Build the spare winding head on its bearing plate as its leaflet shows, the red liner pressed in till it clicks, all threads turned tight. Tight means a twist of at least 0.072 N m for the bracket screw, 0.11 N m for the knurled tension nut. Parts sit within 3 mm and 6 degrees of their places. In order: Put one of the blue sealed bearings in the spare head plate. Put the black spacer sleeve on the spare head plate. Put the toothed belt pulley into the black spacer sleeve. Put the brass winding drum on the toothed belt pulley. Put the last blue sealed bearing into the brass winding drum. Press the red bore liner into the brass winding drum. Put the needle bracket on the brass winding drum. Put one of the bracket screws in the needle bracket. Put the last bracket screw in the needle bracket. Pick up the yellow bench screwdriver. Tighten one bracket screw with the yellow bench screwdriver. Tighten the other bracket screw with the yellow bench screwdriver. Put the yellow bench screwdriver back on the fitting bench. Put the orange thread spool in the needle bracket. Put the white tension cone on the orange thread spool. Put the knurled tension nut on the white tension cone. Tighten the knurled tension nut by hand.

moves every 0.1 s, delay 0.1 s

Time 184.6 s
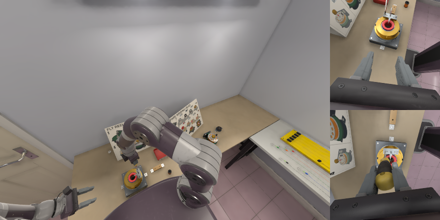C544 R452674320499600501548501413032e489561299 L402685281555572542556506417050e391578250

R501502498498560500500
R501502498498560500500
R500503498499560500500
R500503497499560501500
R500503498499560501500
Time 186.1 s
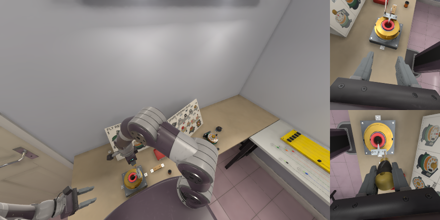C544 R450674320500600500460500592032e487561299 L402685281555572542556506417050e391578250

R502503503500560500500
R503503503499556500500
R503503502500536500500
hold
R502503500501503500500
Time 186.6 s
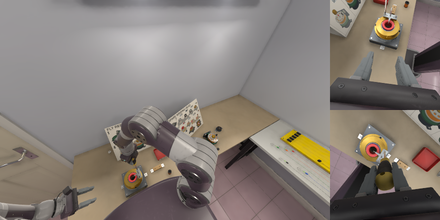C544 R450674320500600500533500594032e487561300 L402685281555572542556506417050e391578250

hold
R502502500
R501497500500499500500
R501493500500495500500
R500492499501476500500
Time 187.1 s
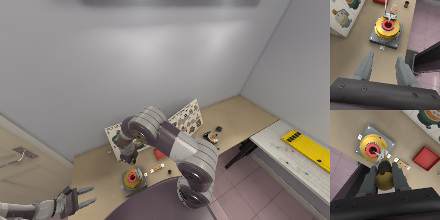C544 R450673320500600500531500595032e488560299 L402685281555572542556506417050e391578250

R501495497501456500500
R501498496501444499500
R501500497500442500500
R501500497500441500500
R502500497500441500500
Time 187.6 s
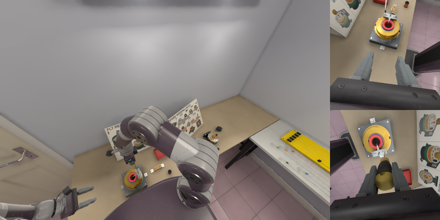C544 R450672319500600500441500580032e488560299 L402685281555572542556506417050e391578250

R503499497501441500500
R503499498501441500500
R503499498500441500500
R504500498500441499500
R504500499501441499500
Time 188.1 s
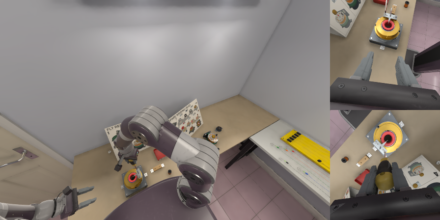C544 R451672318500600500401500486032e488559298 L402685281555572542556506417050e391578250

R504499500501441500500
R504499500501441500500
R505499500501441500500
R504500501501441500500
R503499502501441500500
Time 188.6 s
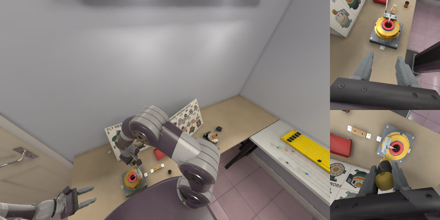C544 R452673318500600500466500406032e489559298 L402685281555572542556506417050e391578250

R502499502501441499500
R502499502501441499500
R502500503501440500500
R501499503501441500500
R501499502501441500500
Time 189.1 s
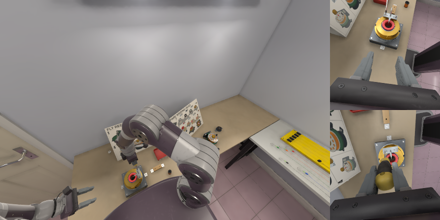C544 R453673320500600500567500425032e489559299 L402685281555572542556506417050e391578250

R500499501501445500500
R500501501500464500500
R501502500
R502503500500498501500
R502503499
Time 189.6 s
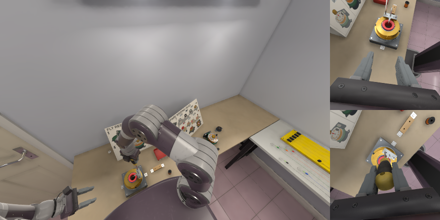C544 R452674320500600500595500469032e488560300 L402685281555572542556506417050e391578250

R502503499
R502502499500504499500
R502502499499524499500
R503502498499545499500
R504502497499557500500
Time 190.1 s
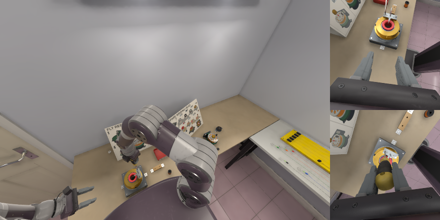C544 R452674320500600500580500441032e488560300 L402685281555572542556506417050e391578250

R503502496499560500500
R502502496499560500500
R501502497498560500500
R501502497498559500500
R501502497498560500500
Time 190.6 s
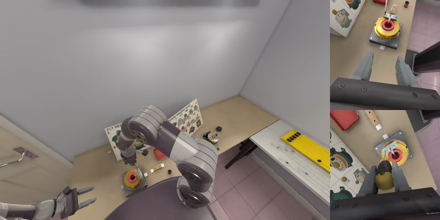C544 R452674319500600501486501401032e488560299 L402685281555572542556506417050e391578250

R500502497498560501500
R500503498498560501500
R499503498499560501500
R499503498499560501500
R499503499499560501500
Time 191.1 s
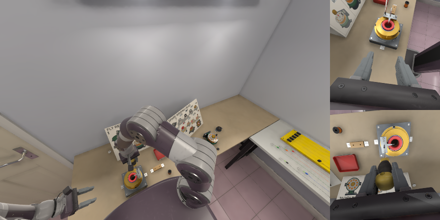C544 R451674318501600501406501466032e487560299 L402685281555572542556506417050e391578250

R499503501498560501500
R499503501498560501500
R500503501499560501500
R500503501500560501500
R501503502500560501500
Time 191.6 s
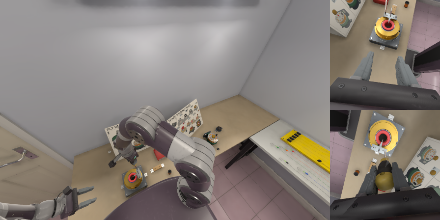C544 R450674319501600500425500566032e486560299 L402685281555572542556506417050e391578250

R501503502500560501500
R502503503500560501500
R502503503500560501500
R503503502500556501500
R503503501500537500500
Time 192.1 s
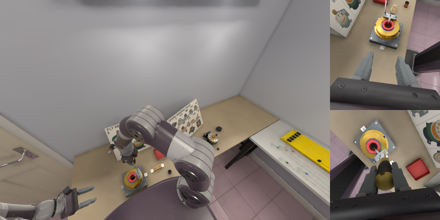C544 R450674320500600500521500598032e486561300 L402685281555572542556506417050e391578250

hold
hold
hold
R502497500
R502492500500495500500
R501492499501476500500
